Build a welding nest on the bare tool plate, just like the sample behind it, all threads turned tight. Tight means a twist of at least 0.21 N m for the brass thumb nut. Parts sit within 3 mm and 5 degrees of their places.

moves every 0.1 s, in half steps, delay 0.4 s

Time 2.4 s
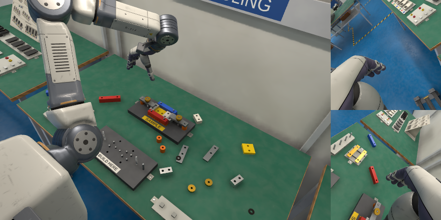C545 R483627429500600500421500561096t515488623i521606624m504606625r487607622l472604602e434553391 L327619398500600500579500439096t515512623i521394624m504394625r487393622l472396602e325587304

hold
B500500497
B501500491
B502500481
B504500471
B505500461
B506500452
B507500444
B508501436
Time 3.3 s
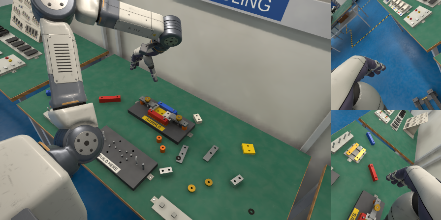C545 R488627427500600500423500564096t515488623i521606624m504606625r487607622l472604602e437553391 L330619402500600500577500436096t515512623i521394624m504394625r487393622l472396602e326587306

B509502430
B510502424
B511502421
B511503418
B511504415
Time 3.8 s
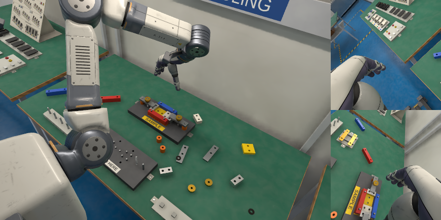C545 R512627416500600500437500577096t515488623i521606624m504606625r487607622l472604602e453553391 L352619421500600500563500423096t515512623i521394624m504394625r487393622l472396602e329587326

B511505414
B510505415
B510506416
B509506418
B509507421
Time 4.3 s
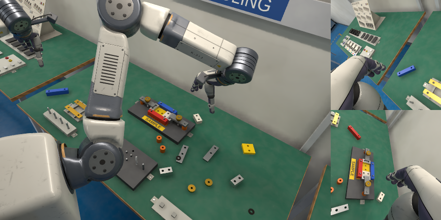C545 R542627390500600500462500592096t515488623i521606624m504606625r487607622l472604602e478553382 L391619441500600500538500408096t515512623i521394624m504394625r487393622l472396602e341587356

B507506427
B506506433
B505506440
B505505447
B504504455
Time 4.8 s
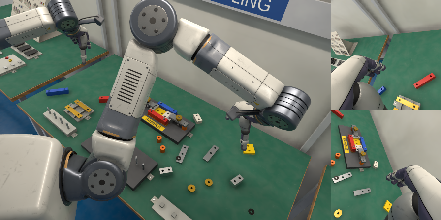C545 R562627355500600500490500599096t515488623i521606624m504606625r487607622l472604602e499553366 L432619447500600500510500401096t515512623i521394624m504394625r487393622l472396602e360587381

B502504465
B501503474
B501502484
hold
hold
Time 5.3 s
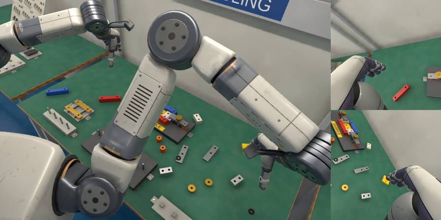C545 R569627327500600500510500599096t515488623i521606624m504606625r487607622l472604602e511553348 L460620444500600500490500401096t515512623i521394624m504394625r487393622l472396602e379587395

hold
hold
hold
hold
Li499500500m500508500r500503501
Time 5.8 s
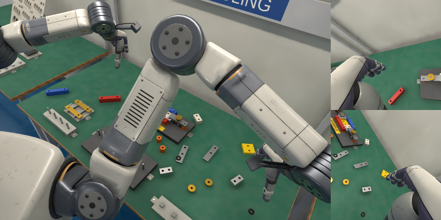C545 R569627323500600500513500599096t515488623i521606624m504606625r487607622l472604602e512553346 L464619443500600500487500401096t515512623i521394624m504394625r487393622l472396602e381587396

Li497500500m500530494r500525500l501510505
Li495500500m501553474r501555484l504540505
Li495500500m502551453r502559458l507562483
Lm502530457r502538446l506552456
Lr501512462l503524456
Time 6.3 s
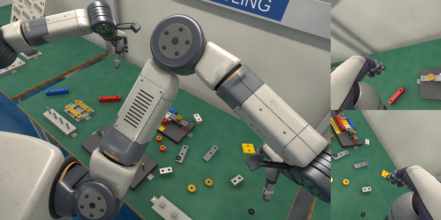C545 R569627323500600500513500599096t515488623i521606624m504606625r487607622l472604602e511553346 L464619442500600500487500401096t515512623i521394624m504399625r487395622l472396602e381587396

Ll500502474
Lm500500498l500499494
Lr501500499l501500498
Ll501500498
hold
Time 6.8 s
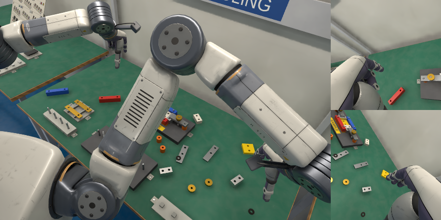C545 R569627323500600500513500599096t515488623i521606624m504606625r487607622l472604602e511553346 L464619442500600500487500401071t515512623i515395624m506457575r489460568l479462565e381587396

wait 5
L501502497499500498500
L502504496497500495500
L507508493492500491500
L513514487487500485500e489506505
L518518480481500479500e482508505
L524518474475500471500e477510509
R499500498 L526518468469500465500e473516511
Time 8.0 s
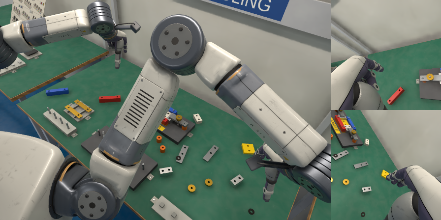C545 R569627323500600500513500599096t515488623i521606624m504606625r487607622l472604602e512553346 L464620442501600499487499401072t515512623i515395624m506457574r490460566l479461560e381587396

L529516461463498460500e467522513
L530510455458494456500e465524512
L531500450450492452500e460526513
L532490447442488447500e457528512
L528478449436484445500e452532511
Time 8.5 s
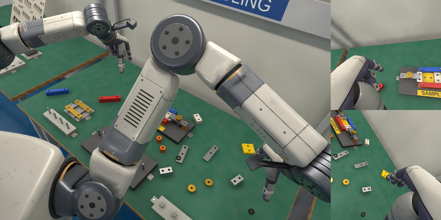C545 R569627322500600500513500599096t515488623i521606624m504606625r487607622l472604602e512553346 L470624435524595479485482403072t515512623i515395624m506457574r490460566l479461560e375591399

L522464451429480442500e446534510
L515448461421476440500e444540510
L504436473412472439500e440544507
L490426490404468442500e437546504
L477422509400466445500e438546501
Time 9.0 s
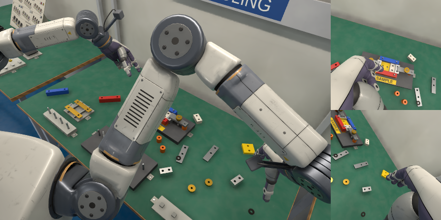C545 R569627322500600500513500599096t515488623i521606624m504606625r487607622l472604602e512553346 L479621421562558447479447418072t515512623i515395624m506457574r490460566l479461560e364598402

L464424529393466447500e438546498
L450432551387464449500e439548496
L436448570384462451500e436546491
L423466586379462454500e432550486
L413490596376462456500e435550484
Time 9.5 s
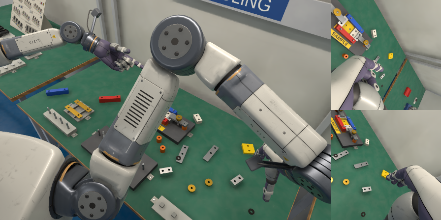C545 R569627322500600500513500599096t515488623i521606624m504606625r487607622l472604602e511553346 L480603417585486450462416460072t515512623i515395624m506457574r490460566l479461560e353606403

L405520599376464461500e435546479
L400550595375464462500e434544475
L397574587376464464500
L399596569379464469500
L402616548382466472500
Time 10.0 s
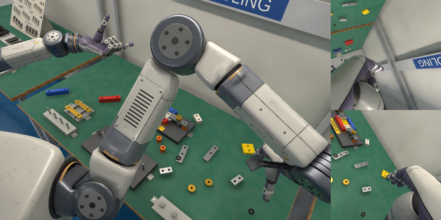C545 R569627322500600500513500599096t515488623i521606624m504606625r487607622l472604602e512553346 L464589437573435523432432525072t515512623i515395624m506457574r490460566l479461560e337616400

L404628527384466475500e442530465
L410636506386468479500e446528464
L417636482391470482500
L424632463398470485500
L431624445404470491500e460516467
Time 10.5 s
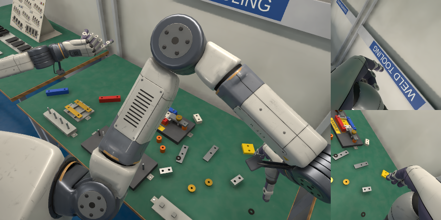C545 R569627322500600500513500599096t515488623i521606624m504606625r487607622l472604602e512553346 L438610459541483590409495540072t515512623i515395624m506457574r490460566l479461560e322626393

L438610434411474493500e463514467
L444596425417476496500e467508469
L449584421426478498500e470508470
L456570421432480500500
L463558424441484502500
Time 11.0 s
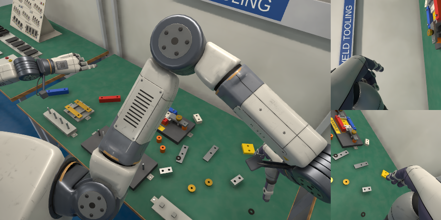C545 R569627322500600500513500599096t515488623i521606624m504606625r487607622l472604602e512553346 L417646454520561577405530501072t515512623i515395624m506457574r490460566l479461560e309631385

L468544432451486502500
L473534439458488502500
L479524451466492504500
L486518461475494503500
L491512477484496501500
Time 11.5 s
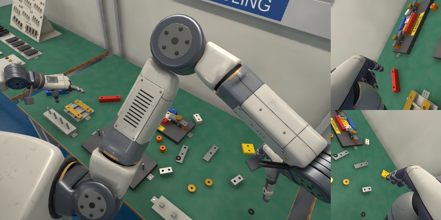C545 R569627322500600500513500599096t515488623i521606624m504606625r487607622l472604602e512553346 L404667433511595530408521467072t515512623i515395624m506457574r490460566l479461560e302633377

L495506489
hold
hold
hold
hold
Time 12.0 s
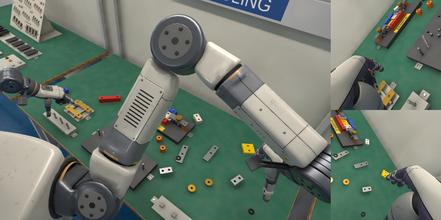C545 R569627322500600500513500599096t515488623i521606624m504606625r487607622l472604602e512553346 L399674421508600505411509456072t515512623i515395624m506457574r490460566l479461560e299633374

hold
L501498502
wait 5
Rr500499500
Ri501500500m501500500r500480501l501492504
Ri502500500m502500500r501448487l503463506
Ri502500500r502438457l507439486
Rr502459447l506447460
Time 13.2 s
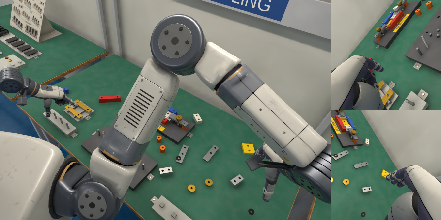C545 R569627322500600500513500599096t515488623i521606624m504606625r487607622l472604602e512553346 L399674421508600504411509456072t515512623i515395624m506457574r490460566l479461560e299633374

Rr502486461l505474456
Rr501498487
Rr500500498
Rr500500498
Rr500501497l500500498
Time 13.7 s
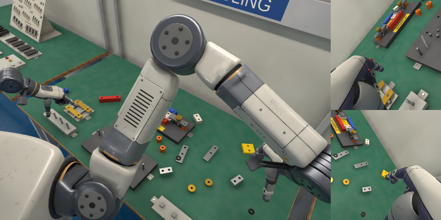C545 R569627322500600500513500599096t515488623i523606624m506606625r489540575l479539579e512553346 L399674421508600504411509456072t515512623i515395624m506457574r490460566l479461560e299633374

Rr500500498
Rr500500499l500500498
Rr500500499l500500498
hold
hold
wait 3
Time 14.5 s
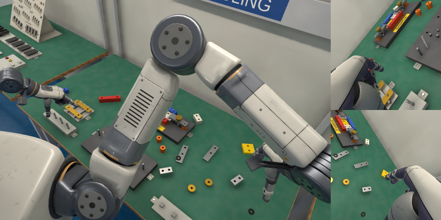C545 R569627322500600500513500599096t515488623i523606624m506606625r490540566l479539560e512553346 L399674421508600504411509456072t515512623i515395624m506457574r490460566l479461560e299633374

hold
L500524500t500495502i500510502
L499548498498500501500t500488501i500517498
L501568497i500516497
L500566500t500489499i500513488
L500544500t500490494i501512485
L500520500t500488487i501510488
R500500500 L500502500t500489484i501510494
Lt501489488i501509499
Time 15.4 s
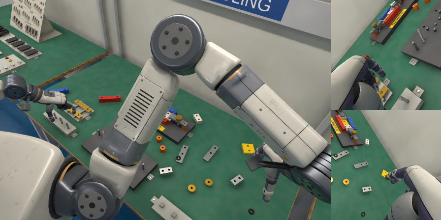C545 R569627322500600500513500599096t515488623i523606624m506606625r490540566l479539560e512553346 L399684421508600503411508456049t515499624i515415620m506456574r490460566l479461560e299637373

Lt501488494i501512500
Lt501490498i501505500
Lt501490499i501506499
Lt501493500
Lt501494500i500503500
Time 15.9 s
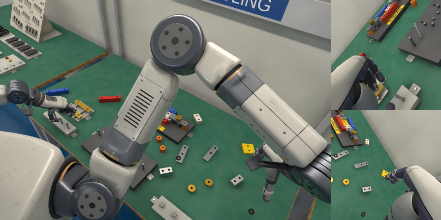C545 R569627322500600500513500599096t515488623i523606624m506606625r490540566l479539560e512553346 L399687420508600503411508456024t516483608i517430608m506457574r490460566l479461560e299638373

Lt500502499i501504499r500500499l500500499
Lt500493496i502512495m500500497r500500497l500500498
Lt500499500i500501500m500500501r499500500l500499500
L500502500t501494498i501503498m500500499r500500499l500499499
L498508501t500501502i499493503m500500502r500500502l500500501
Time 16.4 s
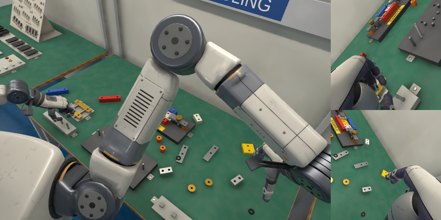C545 R569627322500600500513500599096t515488623i523606624m506606625r490540566l479539560e512553346 L399687421508600503411508456007t518470607i518438608m506457574r490460566l479461560e299638373

L498514501r500500501
L498516501m500500501
L498516501
L498516501502500499500t500501500
L500516500
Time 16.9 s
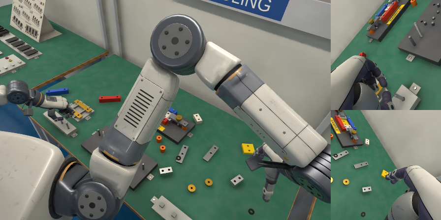C545 R569627322500600500513500599096t515488623i523606624m506606625r490540566l479539560e512553346 L399688421508600503411508456004t518467606i519439607m506457574r490460566l479461559e299639373

L500516500
L500518500
L500520500
L500524500
L500524500
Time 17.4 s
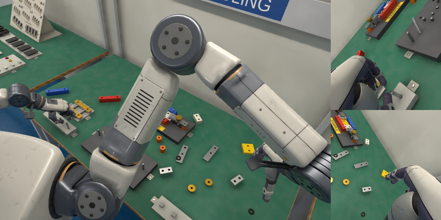C545 R569627322500600500513500599096t515488623i523606624m506606625r490540566l479539560e512553346 L398692421508600504411509456006t518468606i518438608m506457574r490460566l479461560e300640372

L500520500
hold
hold
hold
L502500499
